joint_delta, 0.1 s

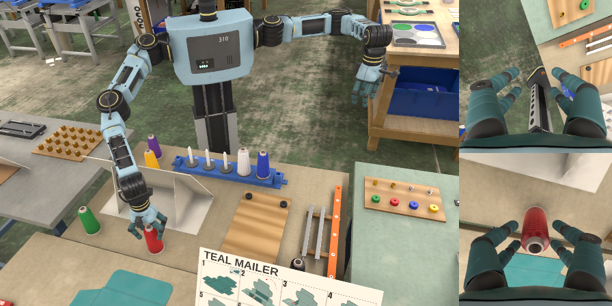R joints 66 38 -85 51 81 -70 -59, 568 -342 94, 0 0 -100, 30 95 0, 51, tips 19 -33 131, 19 34 131, -19 34 131, -19 -34 131. L joints 80 90 -70 102 -88 100 -39, 399 475 353, 0 0 -100, 62 -78 0, 48, tips 19 32 131, 19 -32 131, -19 -32 131, -19 32 131. Torso joints 829. Base. Camera 1283 -170 968, -76 13 -64, 22 97 -7

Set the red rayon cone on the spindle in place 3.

R492490501483498511493490t500505500i500495500m500495500r500505500 L500500500500500500500499t500501500i500501500m500500500r500500500
